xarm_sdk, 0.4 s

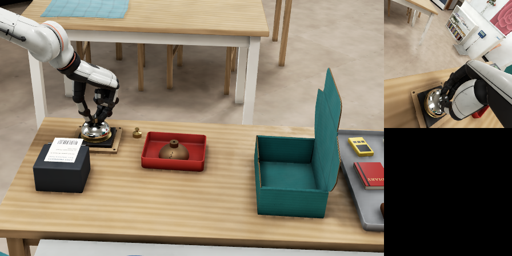R 515 181 87, 0 -1 -100, 75 66 -1, 14, tips 22 45 177, 34 82 178, 9 77 178, -14 61 80, -31 59 72. Base. Camera 864 -1222 887, -5 86 -51, 100 7 3
arm.set_servo_cartesian([514.7, 180.8, 87.0, -179.6, 0.2, 131.4])
arm.set_gripper_position(85)
arm.move_thumb(21.6, 44.7, 176.5)
arm.move_index(33.8, 82.0, 177.8)
arm.move_middle(9.0, 77.2, 178.1)
arm.move_ring(-14.2, 60.8, 79.6)
arm.move_little(-31.1, 59.4, 72.5)
base.move(0.0, 0.0, 0.0)

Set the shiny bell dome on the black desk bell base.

arm.set_servo_cartesian([514.6, 180.6, 94.8, -179.4, -0.1, 135.3])
arm.set_gripper_position(122)
arm.move_thumb(21.7, 41.4, 176.5)
arm.move_index(33.8, 85.5, 177.9)
arm.move_middle(8.9, 81.1, 177.9)
arm.move_ring(-14.8, 60.9, 79.1)
arm.move_little(-30.5, 59.3, 72.6)
base.move(0.0, -0.1, 0.0)
